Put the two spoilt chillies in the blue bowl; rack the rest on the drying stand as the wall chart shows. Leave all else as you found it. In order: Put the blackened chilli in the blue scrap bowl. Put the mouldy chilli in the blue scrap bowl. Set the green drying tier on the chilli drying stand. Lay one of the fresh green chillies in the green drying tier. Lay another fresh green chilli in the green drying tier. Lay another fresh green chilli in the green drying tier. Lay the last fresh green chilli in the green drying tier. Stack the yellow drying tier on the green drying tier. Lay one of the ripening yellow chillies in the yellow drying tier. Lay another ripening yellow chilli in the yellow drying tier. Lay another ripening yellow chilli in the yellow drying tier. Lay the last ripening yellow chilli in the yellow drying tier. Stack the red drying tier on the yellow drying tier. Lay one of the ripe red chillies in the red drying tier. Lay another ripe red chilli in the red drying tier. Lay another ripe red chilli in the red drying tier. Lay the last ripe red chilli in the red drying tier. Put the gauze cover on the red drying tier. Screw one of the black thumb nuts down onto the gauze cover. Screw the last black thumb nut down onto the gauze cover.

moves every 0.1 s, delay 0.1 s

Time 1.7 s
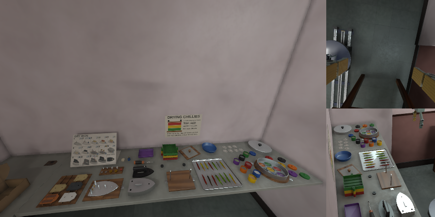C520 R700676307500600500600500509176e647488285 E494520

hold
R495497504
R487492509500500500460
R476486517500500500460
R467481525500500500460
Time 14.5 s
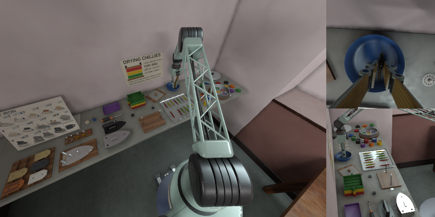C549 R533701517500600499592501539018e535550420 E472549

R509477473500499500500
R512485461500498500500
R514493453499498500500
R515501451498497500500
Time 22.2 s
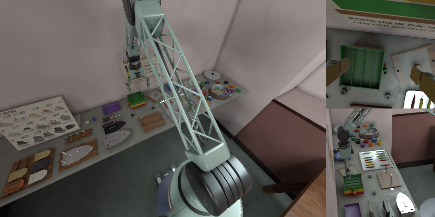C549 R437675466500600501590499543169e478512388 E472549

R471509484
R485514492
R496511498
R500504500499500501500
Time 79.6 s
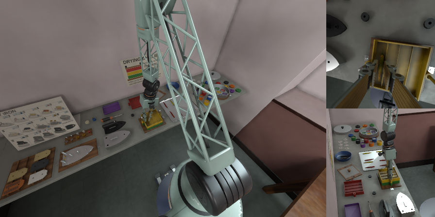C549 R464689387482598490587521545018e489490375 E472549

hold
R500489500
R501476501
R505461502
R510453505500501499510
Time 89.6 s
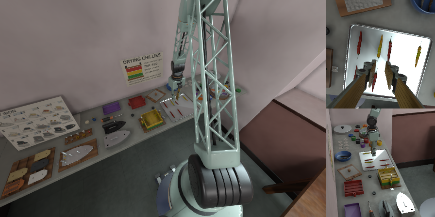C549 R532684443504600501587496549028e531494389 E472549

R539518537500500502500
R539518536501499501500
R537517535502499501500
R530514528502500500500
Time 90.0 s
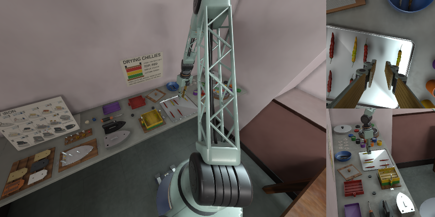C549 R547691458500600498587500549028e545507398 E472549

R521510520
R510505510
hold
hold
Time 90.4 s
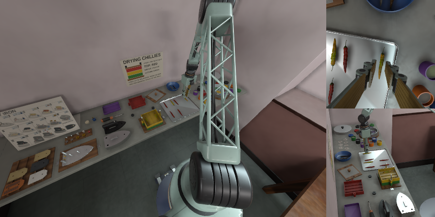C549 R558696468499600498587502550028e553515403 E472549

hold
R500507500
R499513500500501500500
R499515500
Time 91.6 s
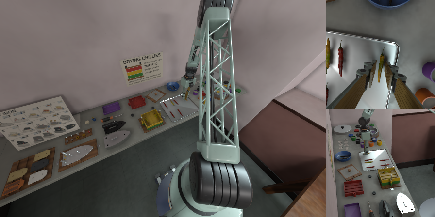C549 R559702468500600500588500548021e552518405 E472549

hold
R500500500500500500497
hold
hold
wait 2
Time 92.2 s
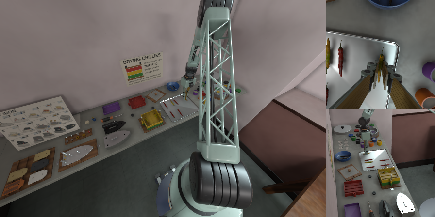C549 R559702468500600500588500548011e552518405 E472549

R500489500
R498478498
R488468490
R477467480
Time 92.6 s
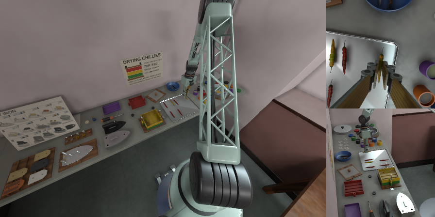C549 R558696468500600500588500548011e552515403 E472549

R468472472
R464480467
R461486466499500500500
R460487465
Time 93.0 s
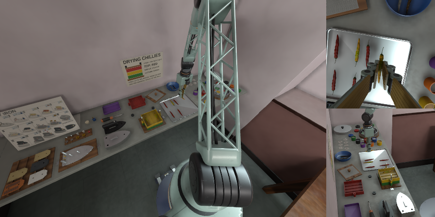C549 R543685455500600501588499548011e543500394 E472549

R460487465
R460487465498501501500
R460487465
R460487465
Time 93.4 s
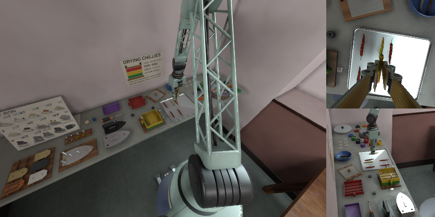C549 R526678440501600502588498547011e531490385 E472549

R460487465
R460487465
R461488465
R461488465498501501500
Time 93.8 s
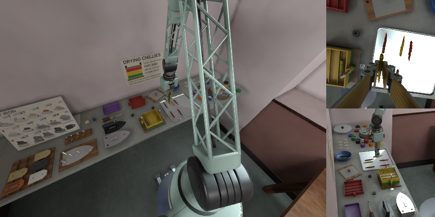C549 R510673426501600502588498547011e518482375 E472549

R460488465
R460489465
R460492464
R459496464
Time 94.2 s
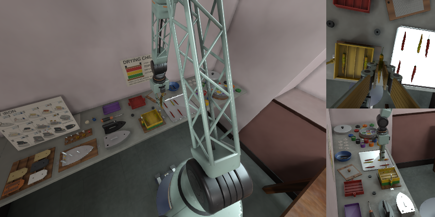C549 R491668409501600502589498546011e506475365 E472549

R459504465
R462514467
R470529473
R478541481
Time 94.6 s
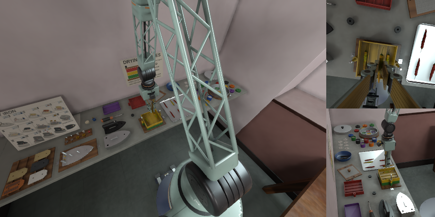C549 R474671394501600501589498546011e492474358 E472549

R488543490
R496536496499501502500
R500523499
R500512501500500501500
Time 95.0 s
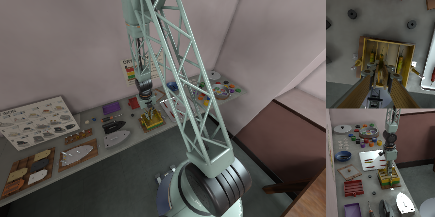C549 R469687390501600500589499546011e481487367 E472549

R499504500
hold
hold
hold
R500500500500500500507
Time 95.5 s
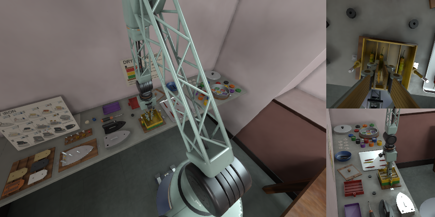C549 R469689390500600500589500546011e480489369 E472549

hold
hold
hold
hold
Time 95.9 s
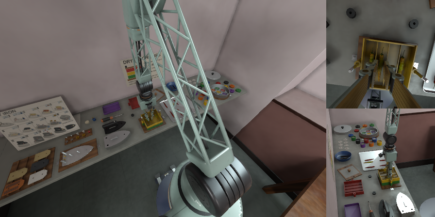C549 R469689390500600500589500546018e480489369 E472549

hold
R500489500
R501476501500502500500
R505462504500509500500
R509456511500518500500
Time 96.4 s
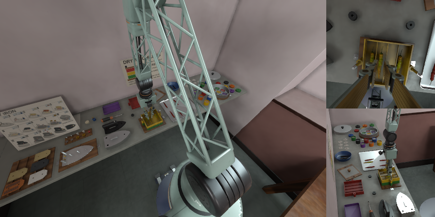C549 R469682391500600500590500543018e483485366 E472549

R517462519499530500500
R523474526499539500500
R526489529499543500500
R525499527499545499500
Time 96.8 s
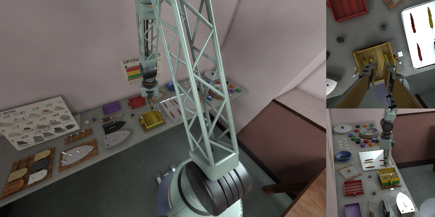C549 R477667399499600500600501496018e495474358 E472549

R524508527500545499500
R524512527501544499500
R524513525501544499500
R523515524501544499510
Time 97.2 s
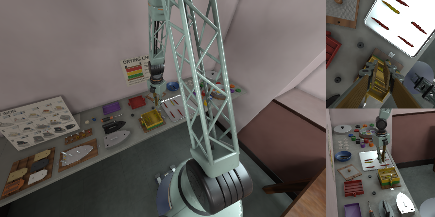C549 R488671411499600499575500433018e503477366 E472549

R522516525501544499500
R522516525501544498500
R523516524501544498500
R522517523501544499500
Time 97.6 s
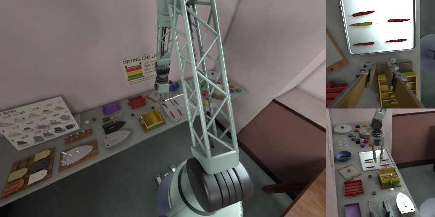C549 R498677422500600499515499401028e509484376 E472549

R522516524502544499500
R522517524501544499500
R523517526501543499500
R525519527501542499500
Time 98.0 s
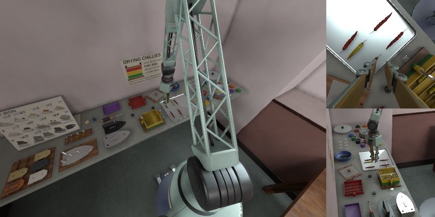C549 R508685433499600498449498414028e516492385 E472549

R528520531502538499500
R530522533502531499500
R526519528502519499500
R518513519502508499500
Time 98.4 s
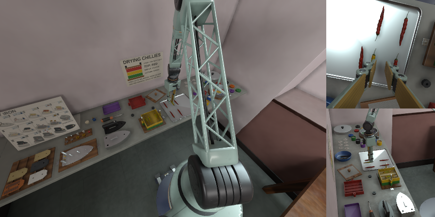C549 R520694446499600498413498451028e524502394 E472549

R509506509502502499500
R503502503
hold
hold
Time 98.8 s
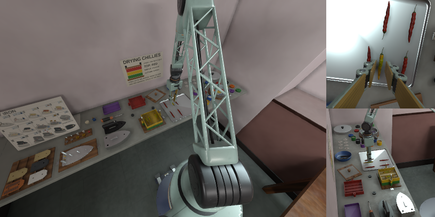C549 R524696450500600499411499455028e528506398 E472549

R500507500
R499513501
R499515501
R500511501
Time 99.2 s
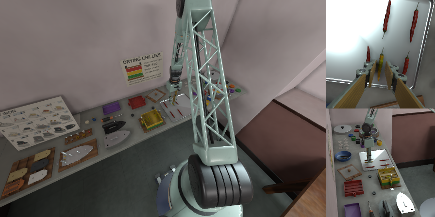C549 R523700450500600499411500454028e528508399 E472549

R500505501
hold
hold
R500500500500500500482
hold
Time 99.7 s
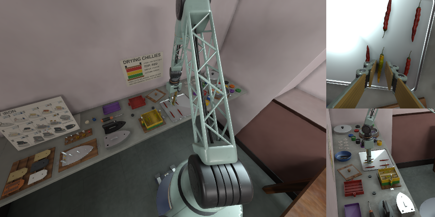C549 R523702450500600500411500454028e527511401 E472549

hold
hold
hold
hold
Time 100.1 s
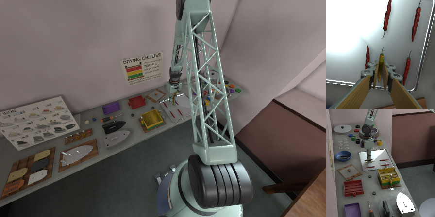C549 R523702450500600500411500454011e527511401 E472549

hold
hold
R500489500
R498477498500499500500
R492464490500491500500
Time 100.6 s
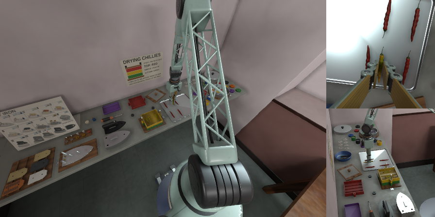C549 R523699450500600500411500454011e527509399 E472549

R485460482500480500500
R480464476500468500500
R478474473499460500500
R478483473498456500500
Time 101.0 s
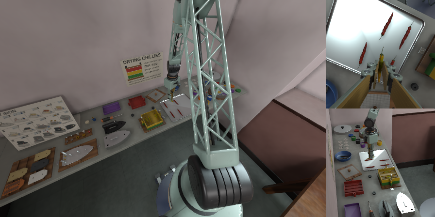C549 R516683442500600501433501425011e524495389 E472549

R478487474498455500500
R479489475498455500500
R480489476499455500500
R480489475499456500500
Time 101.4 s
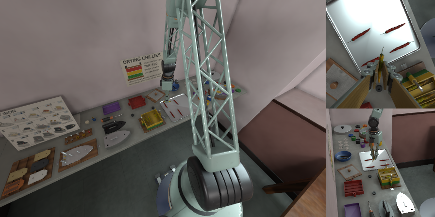C549 R507677430500600501496501400011e517487380 E472549

R480488475498456500500
R480489476498456500500
R480489476498456501500
R479490475498456501500
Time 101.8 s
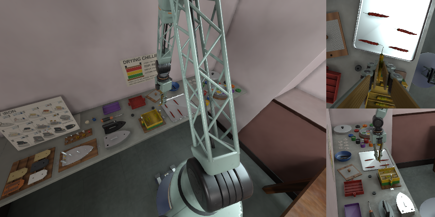C549 R498672419501600501561500420011e511481372 E472549

R479492475499457500500
R479494475499456500500
R479496473498456500500
R477501473498456501500
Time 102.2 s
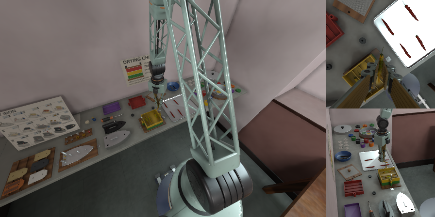C549 R488669408501600501597499477011e504476365 E472549

R476508472499457501500
R478523474499463501500
R482537477499471501500
R490541487499483501500
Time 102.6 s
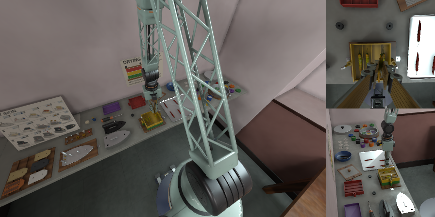C549 R478675397501600501593499537011e495477363 E472549

R497536495499494501500
R500523500
R500512501
R500504499
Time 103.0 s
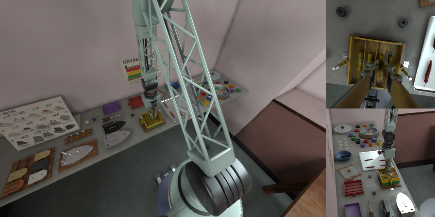C549 R477689394500600500589500546011e487488372 E472549

hold
R500500500500500500500
hold
hold
